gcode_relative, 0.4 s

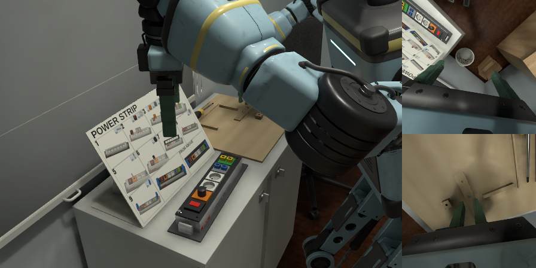R 288 -572 72, -1 0 -100, 76 -65 0, 20. L 509 263 459, 0 0 -100, 0 100 0, 110. Base. Camera 457 838 753, 1 -86 -51, -100 1 -2

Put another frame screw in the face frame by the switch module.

T1 G91 G1 X0.1 Y0.1 Z-1.9
